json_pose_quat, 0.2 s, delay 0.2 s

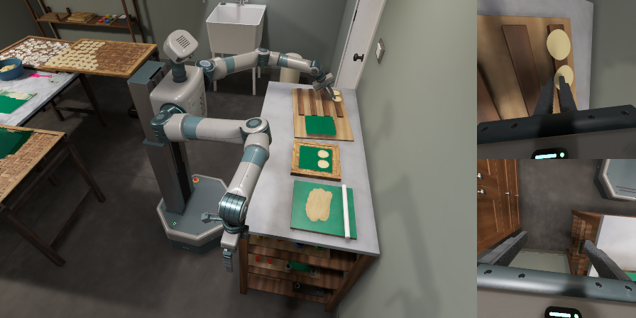R 496 -636 1050, 0 0 -100, 0 100 0, 128. L 811 633 892, 59 10 -80, 79 13 60, 13. Base. Camera 637 -1054 1971, -19 66 -72, 96 26 -1
{"right": {"position": [0.496, -0.636, 1.050], "rotation": [0.002, 0.000, -1.000, 0.001], "gripper": 0.128}, "left": {"position": [0.811, 0.633, 0.892], "rotation": [0.203, 0.613, 0.725, 0.239], "gripper": 0.013}, "base": [0.000, 0.000, 0.000]}

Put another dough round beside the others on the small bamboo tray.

{"right": {"rotation": [0.001, 0.000, -1.000, 0.000]}, "left": {"position": [0.812, 0.634, 0.899], "rotation": [0.204, 0.613, 0.724, 0.241], "gripper": 0.007}}
